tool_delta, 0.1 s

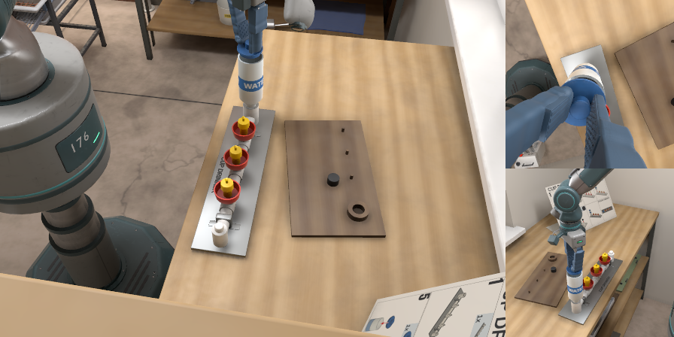R 2 561 844, 0 100 -1, 71 0 -70, 20. Base. Camera 795, 0 75 66, 100 0 0

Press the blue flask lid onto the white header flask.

R500500500500500500481 B500500500
